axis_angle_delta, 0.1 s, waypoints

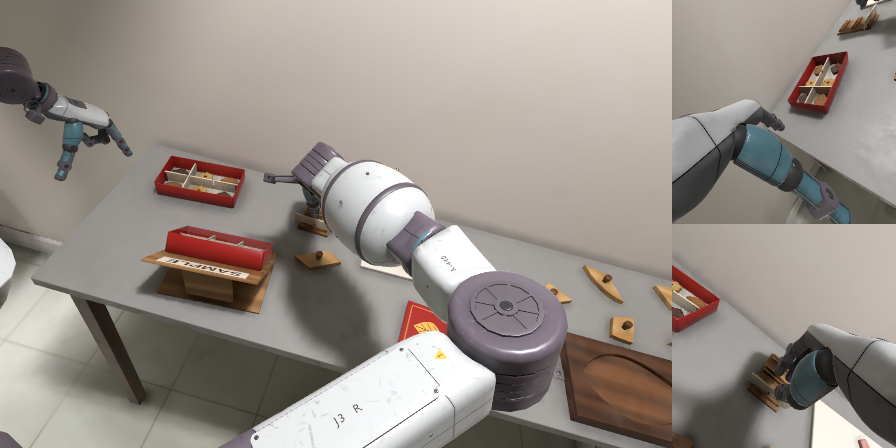R 845 -18 83, 8 -5 -100, 91 41 6, 13, tips 21 41 153, 34 75 155, 9 75 155. L 638 496 79, -7 2 -100, -97 22 7, 105, tips 70 38 134, 34 -130 154, 8 -44 91. Base. Camera 192 -356 802, 64 27 -72, 52 -84 14

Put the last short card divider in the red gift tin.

right position: 0.4 -2.2 0.0; rotation: -0.09 -0.02 -1.00 5.5; thumb: 0.0 -0.1 0.0; index: 0.0 0.0 0.0; middle: 0.0 0.0 0.0
left position: 0.0 0.0 0.0; rotation: -0.37 -0.09 -0.92 0.7; gripper: 10.5; thumb: 0.0 0.1 -0.1; index: -0.1 0.0 0.0; middle: 0.0 0.0 0.0
base: 0.0 0.0 0.0
